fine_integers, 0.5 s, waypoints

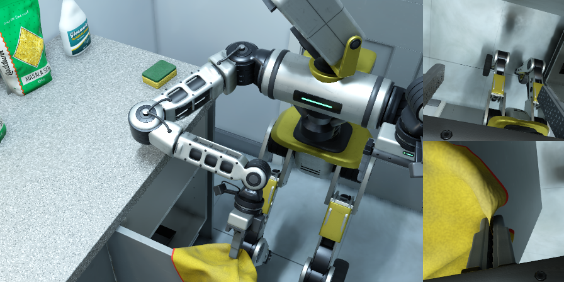R 411 -66 811, 48 0 -88, -88 0 -48, 2. L 337 214 1135, 0 0 -100, 0 -100 0, 110. Camera 1018 166 1832, -64 -31 -70, -45 89 1
41078,-6558,81131,-19397,19479,-4925,244,33729,21405,113519,31410,5,1,11000

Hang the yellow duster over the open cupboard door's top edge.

42234,-6518,79015,-19394,19473,-4876,318,33722,21413,113519,31406,5,-8,11000
